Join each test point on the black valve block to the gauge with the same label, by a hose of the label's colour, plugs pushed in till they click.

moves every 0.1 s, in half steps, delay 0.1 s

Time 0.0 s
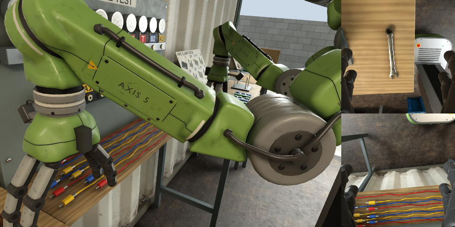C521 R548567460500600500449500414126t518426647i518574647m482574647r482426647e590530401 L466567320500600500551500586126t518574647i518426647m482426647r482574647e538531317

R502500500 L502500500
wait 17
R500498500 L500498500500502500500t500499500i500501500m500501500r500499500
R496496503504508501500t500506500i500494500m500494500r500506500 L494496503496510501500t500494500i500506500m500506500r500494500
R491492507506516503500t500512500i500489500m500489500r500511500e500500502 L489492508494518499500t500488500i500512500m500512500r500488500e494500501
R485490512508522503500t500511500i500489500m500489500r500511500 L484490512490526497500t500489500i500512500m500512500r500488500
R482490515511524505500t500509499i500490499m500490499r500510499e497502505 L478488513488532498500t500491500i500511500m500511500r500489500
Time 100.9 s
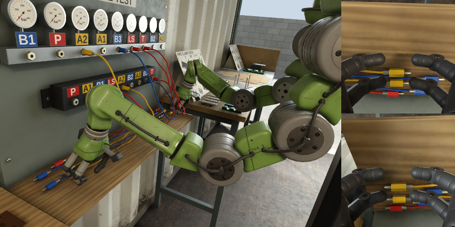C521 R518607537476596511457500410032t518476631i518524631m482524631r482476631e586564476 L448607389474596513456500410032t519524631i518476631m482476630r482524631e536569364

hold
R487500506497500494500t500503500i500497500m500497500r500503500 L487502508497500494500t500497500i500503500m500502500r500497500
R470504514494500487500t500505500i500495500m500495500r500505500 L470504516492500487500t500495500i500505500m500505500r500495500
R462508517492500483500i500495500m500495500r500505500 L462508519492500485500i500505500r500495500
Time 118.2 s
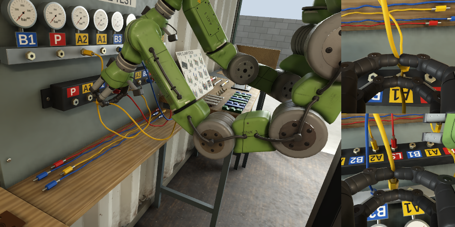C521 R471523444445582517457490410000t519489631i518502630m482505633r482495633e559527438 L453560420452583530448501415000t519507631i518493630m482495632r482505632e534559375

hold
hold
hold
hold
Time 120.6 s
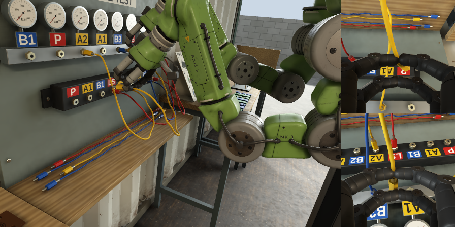C521 R471523444445582518457490410000t519489631i518502630m482505633r482495633e559527438 L471542401446580526456500410000t519507631i518493630m482495632r482505632e545555368

L445544540500508500500t500490493i500513491m500518487r500482488
L458540546502518502500t500489492i500515490m500520486r500481486
L472536548505526505500t500488492i500517489m500521484r500479485
L482534549507530509500t500487491i500519487m500523482r500477483
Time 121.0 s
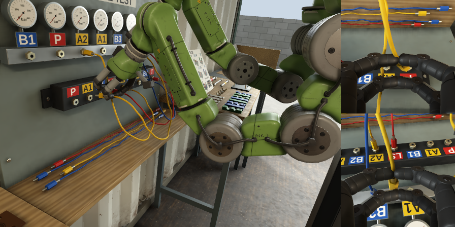C521 R471523444445582517457490410000t519489631i518502630m482505633r482495633e559527438 L458551409449581529450500413000t519507630i518493630m482495632r482505632e536559371

L490532548508532511500
L494526541507530509500
L496518531505524507500
L500508518503514506500t500489492i500516489m500521485r500480485
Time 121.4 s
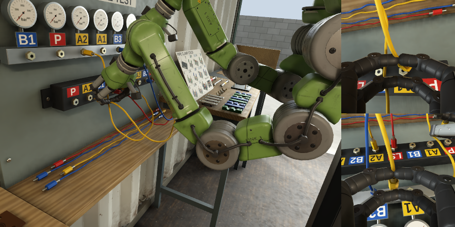C521 R471523444445582518457490410000t519489631i518502630m482505633r482495633e559527438 L454558418452577543433500426000t519507630i518493630m482495632r482505632e536564371

L503502508t500493495i500511494m500516490r500485491
Lt500494496i500508495m500513492r500488492
Le523476489
Lr500487492
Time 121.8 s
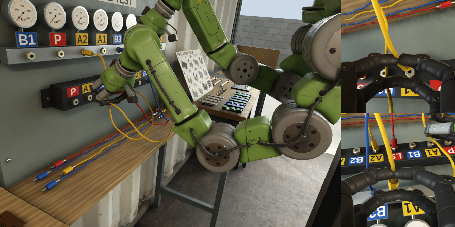C521 R471523444445582518457490410000t519489631i518502630m482505633r482495633e559527438 L454559421453575547428499430000t519507631i518493630m482495632r482505632e536565370

Li500509495
hold
hold
L504498501
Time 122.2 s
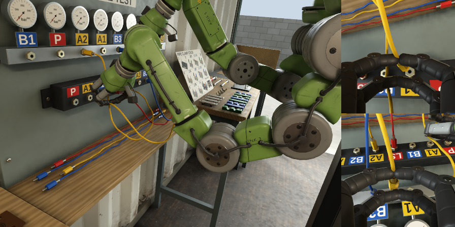C521 R471523444445582517457490410000t519489631i518502630m482505633r482495633e559527438 L454559421453575547429499430000t519507631i518493630m482495632r482505632e536565370

hold
hold
L502498502
hold
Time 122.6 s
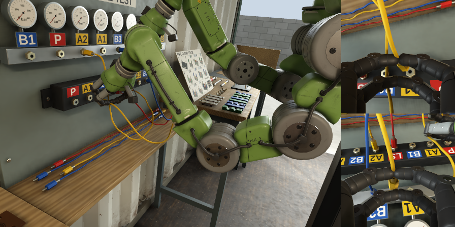C521 R471523444445582518457490410000t519489631i518502630m482505633r482495633e559527438 L454559421453575547429499430000t519507631i518493630m482495632r482505632e536565371

hold
hold
hold
hold
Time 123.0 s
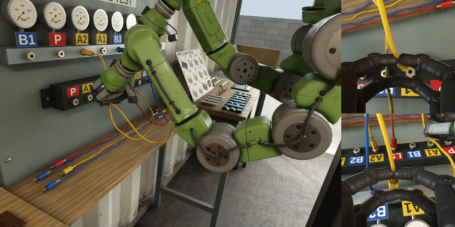C521 R471523444445582517457490410000t519489631i518502630m482505633r482495633e559527438 L454559421453575547429499430000t519507631i518493630m482495632r482505632e536565371

hold
hold
hold
hold
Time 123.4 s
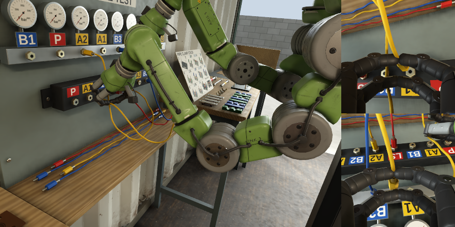C521 R471523444445582517457490410000t519489631i518502630m482505633r482495633e559527438 L454559421453575547429499430000t519507631i518493630m482495632r482505632e536565371

hold
hold
hold
hold
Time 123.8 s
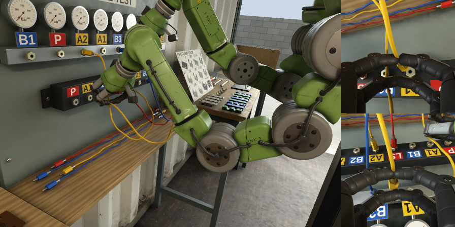C521 R471523444445582518457490410000t519489631i518502630m482505633r482495633e559527438 L454559421453575547429499430000t519507631i518493630m482495632r482505632e536565371

hold
hold
hold
hold
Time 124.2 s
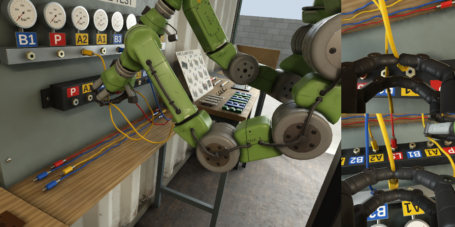C521 R471523444445582518457490410000t519489631i518502630m482505633r482495633e559527438 L454559421453575547429499430000t519507631i518493630m482495632r482505632e536565371

hold
hold
hold
hold
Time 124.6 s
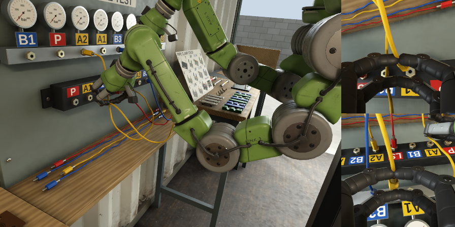C521 R471523444445582517457490410000t519489631i518502630m482505633r482495633e559527438 L454559421453575547429499430000t519507631i518493630m482495632r482505632e536565371

hold
hold
hold
hold
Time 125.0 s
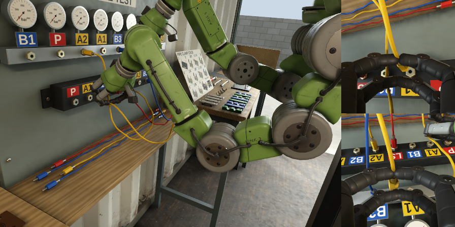C521 R471523444445582517457490410000t519489631i518502630m482505633r482495633e559527438 L454559421453575547429499430000t519507631i518493630m482495632r482505632e536565371

hold
L496498503500494498500
L488498504499490496500
L487498506497492496500
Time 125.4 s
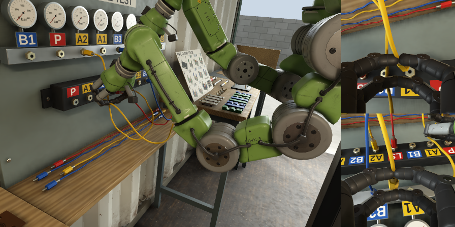C521 R471523444445582518457490410000t519489631i518502630m482505633r482495633e559527438 L454559421453575546430500429000t519507631i518493630m482495632r482505632e536565371

L489498506
L493498505
L495498505
L494498503
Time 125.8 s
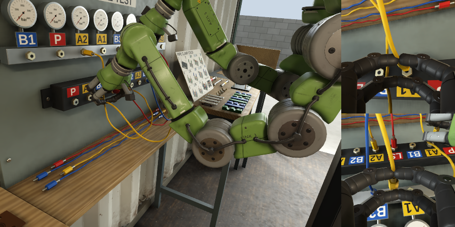C521 R471523444445582517457490410000t519489631i518502630m482505633r482495633e559527438 L451559422453576544432500427000t519507631i518493630m482495632r482505632e533563372

L494498503
L497498505
L495498505
L493498505500496500500
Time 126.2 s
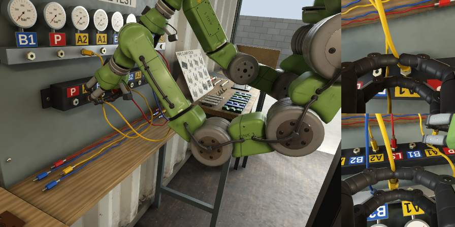C521 R471523444445582518457490410000t519489631i518502630m482505633r482495633e559527438 L449559423453576544432500427000t519507631i518493630m482495632r482505632e532562373

L493500505500492498500
L491500505498490498500t500493495i500511494m500515490r500485491
L489502506498490498500t500491494i500513493m500517488r500483489
L489500506498494498500t500490494i500515492m500519487r500481487
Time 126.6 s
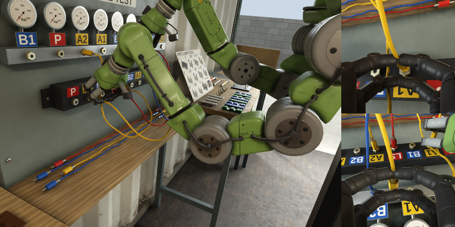C521 R472522443445581518457490410000t519489631i518502630m482505633r482495633e559527438 L448560423452577541436501424000t519507630i518492629m482495632r482505632e531561374

Lt500489494i500517491m500520485r500480486
Lt500488493i500518490m500522483r500478484
Lt500488492i500519489m500523482r500477483
hold
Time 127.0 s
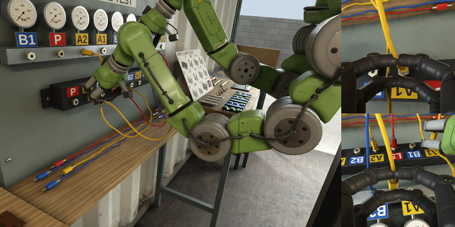C521 R472522443445581518457490410000t519489631i518502630m482505633r482495633e559527438 L448560423452578539438501422000t519506629i518492628m482495632r482505632e531561375

hold
hold
hold
L502498502503508506500
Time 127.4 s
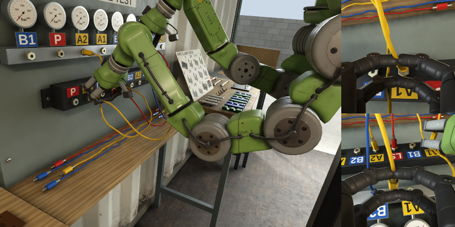C521 R472522444445581518457490410000t519489631i518502630m482505633r482495633e559527438 L448560423452578539438501422000t519506629i518492628m482495632r482505632e531561375

L512496498503514508500
L518498496503512506500
L520496495
L516496496500502500500t499491494i500514492m500518487r500482488
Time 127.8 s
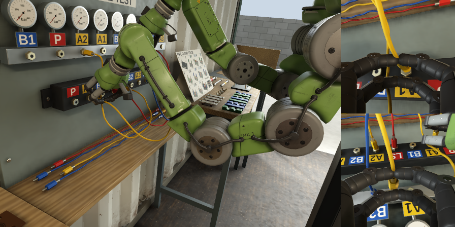C521 R471523444445582517457490410000t519489631i518502630m482505633r482495633e559527438 L449560423452576544433500426000t519506630i518493629m482495632r482505632e533563373

L506494501t499495496i500509496m500513492r500488492
L499496504
L495500505
L495500505
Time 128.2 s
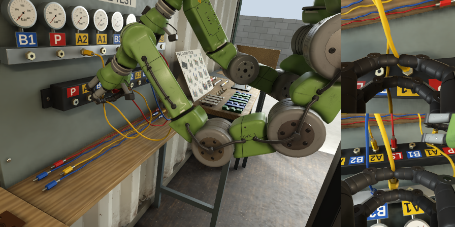C521 R471523444445581518457490410000t519489631i518502630m482505633r482495633e559527438 L450559423452576544432500426000t518507630i518493630m482495632r482505632e533563373

L495498505t501494497
L492498503500496500500
L492500503498492498500
L488500504497490496500t500493496i500511494m500515490r500485491
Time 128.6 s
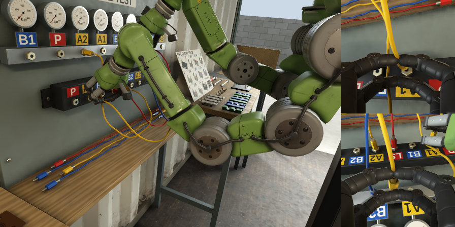C521 R471523444445582518457490410000t519489631i518502630m482505633r482495633e559527438 L449559423452576544433501426000t518507630i518493630m482495632r482505632e532562373

L487502506497490496500t500492495i500513493m500517489r500483489
Lt500491494i500515492m500519487r500481488
Lt500490494i500516491m500520485r500480486
Lt500489493i500518489m500522483r500478484
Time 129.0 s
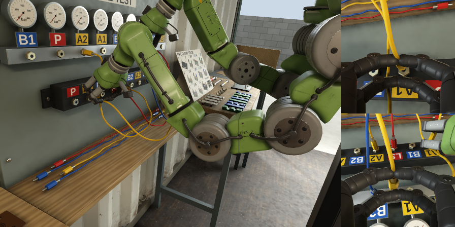C521 R472522443445581518457490410000t519489631i518502630m482505633r482495633e559527438 L448560423452578540438501422000t518506629i518493629m482495632r482505632e531561375

Lt500488493i500519489m500523483r500477483
hold
hold
L493500505
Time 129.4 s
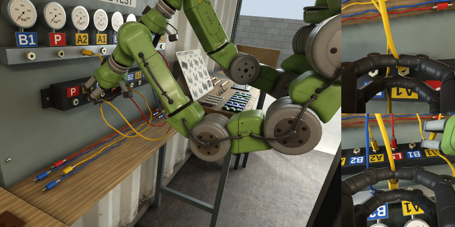C521 R472522443445581518457490410000t519489631i518502630m482505633r482495633e559527438 L448560423452578540438501422000t518506629i518493628m482495632r482505631e531561375

hold
L498500502501504504500
L510498499503512506500
L517498494503514506500
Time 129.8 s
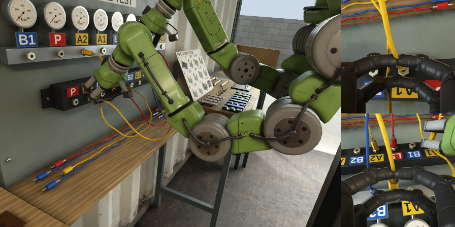C521 R472522443445581518457490410000t519489631i518502630m482505633r482495633e559527438 L448559423452578540437501422000t518506629i518493628m482495632r482505631e531561375

L523498491t500488492
L527496490t500490493i500516490m500520486r500480486
L527496490t500493495i500510494m500515490r500485491
L521496491t500495496i500508495m500513492r500487492
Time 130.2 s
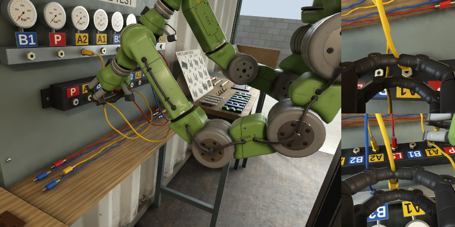C521 R471523444445582517457490410000t519489631i518502630m482505633r482495633e559527438 L451560422453576544432500426000t518506630i518493629m482495632r482505632e534563372

L513498494
hold
hold
hold
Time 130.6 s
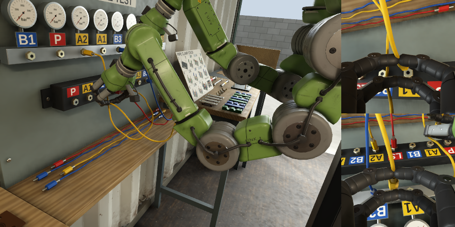C521 R471523444445582517457490410000t519489631i518502630m482505633r482495633e559527438 L454559420452576544432500426000t518507630i518493630m482495632r482505632e536564371

L504498499
hold
hold
hold
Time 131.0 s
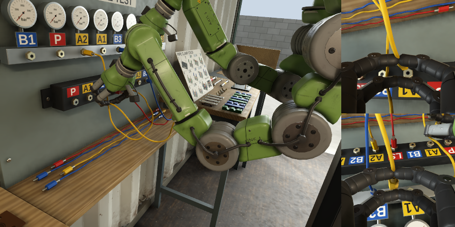C521 R471523444445582517457490410000t519489631i518502630m482505633r482495633e559527438 L454560420453576544432500426000t518507630i518493630m482495632r482505632e536564371

hold
hold
hold
hold
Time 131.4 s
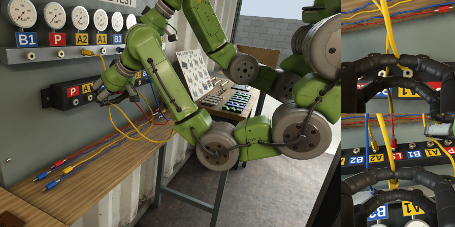C521 R471523444445582517457490410000t519489631i518502630m482505633r482495633e559527438 L454560420453576544432500426000t518507630i518493630m482495632r482505632e536564371

hold
hold
hold
L497496505503498506500
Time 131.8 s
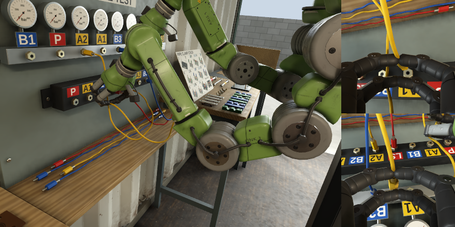C521 R471523444445582517457490410000t519489631i518502630m482505633r482495633e559527438 L454559420453576544432500426000t518507630i518493630m482495632r482505632e536564371

L489494508507496509500
L487496508505498507500
L489496506503500504500
L493498505
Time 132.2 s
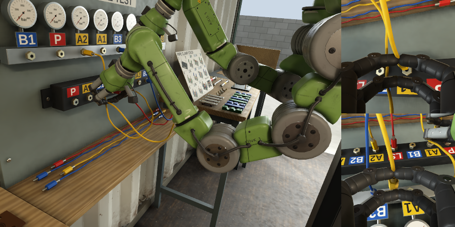C521 R471523444445582518457490410000t519489631i518502630m482505633r482495633e559527438 L452559421449573546433500425000t518507630i518493630m482495632r482505632e536565371

L495498505
L495498505
L497498505
L497498505
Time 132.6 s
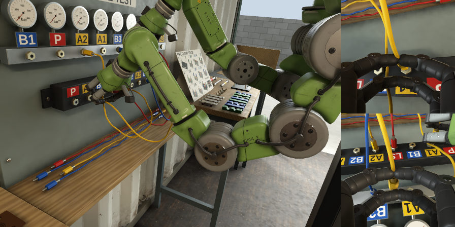C521 R471523444445582518457490410000t519489631i518502630m482505633r482495633e559527438 L450559422449572546433500426000t518507630i518493630m482495632r482505632e535565372

L495498505
L493498505498496498500
L493500505497492496500
L491500505497490496500t500494496i500510495m500514491r500486492
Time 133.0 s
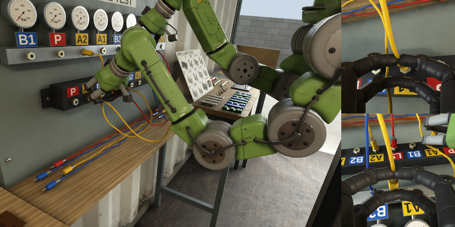C521 R471523444445582518457490410000t519489631i518502630m482505633r482495633e559527438 L448559423449573545434500425000t518507630i518493629m482495632r482505632e534564372

L491500505497492496500t500492496i500512494m500516490r500484490
L493500505498494498500t500491495i500514493m500518488r500482488
Lt500490494i500515491m500520486r500481486
Lt500489493i500517489m500522484r500479485
